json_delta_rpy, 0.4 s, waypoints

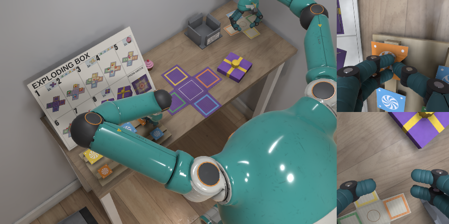R 582 -392 886, -22 12 -97, 34 94 4, 43, tips 0 -30 133, 12 30 133, -12 30 133. L 474 176 832, 38 4 -92, -92 -7 -38, 0, tips 0 8 145, 12 -6 146, -12 -6 147. Base. Camera -162 503 2021, 43 -29 -85, -56 -83 0

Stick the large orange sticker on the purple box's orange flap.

{"right": {"position": {"x": -20.2, "y": 88.2, "z": -0.8}, "rotation": {"roll": 4.6, "pitch": 9.1, "yaw": -12.8}, "grip": 0.40, "thumb": {"thumb_x": 0.0, "thumb_y": -4.6, "thumb_z": -1.8}, "index": {"index_x": 0.0, "index_y": 2.8, "index_z": -1.2}, "middle": {"middle_x": 0.0, "middle_y": 3.8, "middle_z": -1.2}}, "left": {"position": {"x": -0.2, "y": 0.0, "z": 0.9}, "rotation": {"roll": 0.0, "pitch": -0.1, "yaw": 0.1}, "thumb": {"thumb_x": 0.0, "thumb_y": -6.3, "thumb_z": -3.1}, "index": {"index_x": 0.0, "index_y": 3.0, "index_z": -1.0}, "middle": {"middle_x": 0.0, "middle_y": 6.0, "middle_z": -3.0}}}
